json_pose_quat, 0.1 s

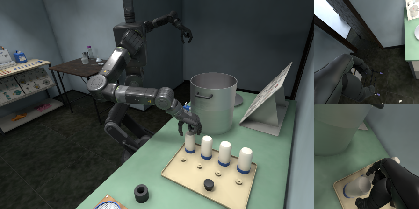R 261 -578 107, 0 1 -100, 100 -5 0, 41, tips 15 8 124, 15 85 125, 6 43 74, -10 40 66, -21 39 60. L 383 330 341, 0 0 -100, -100 0 0, 26, tips 15 -26 124, 24 -67 125, 6 -67 125, -10 -41 66, -21 -39 60. Base. Camera 143 -1261 641, -3 88 -48, 100 -2 -8
{"right": {"position": [0.261, -0.578, 0.107], "rotation": [0.002, -0.724, -0.690, -0.002], "gripper": 0.041, "thumb": [0.015, 0.008, 0.124], "index": [0.015, 0.085, 0.125], "middle": [0.006, 0.043, 0.074], "ring": [-0.010, 0.040, 0.066], "little": [-0.021, 0.039, 0.060]}, "left": {"position": [0.383, 0.330, 0.341], "rotation": [0.000, 0.708, -0.706, 0.001], "gripper": 0.026, "thumb": [0.015, -0.026, 0.124], "index": [0.024, -0.067, 0.125], "middle": [0.006, -0.067, 0.125], "ring": [-0.010, -0.041, 0.066], "little": [-0.021, -0.039, 0.060]}, "base": [0.000, 0.000, 0.000]}

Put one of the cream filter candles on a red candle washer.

{"right": {"position": [0.261, -0.577, 0.100], "rotation": [0.001, -0.724, -0.690, -0.002], "gripper": 0.034, "thumb": [0.015, 0.013, 0.124], "index": [0.015, 0.080, 0.125]}, "left": {"position": [0.383, 0.330, 0.340], "index": [0.024, -0.068, 0.125], "little": [-0.021, -0.039, 0.059]}}
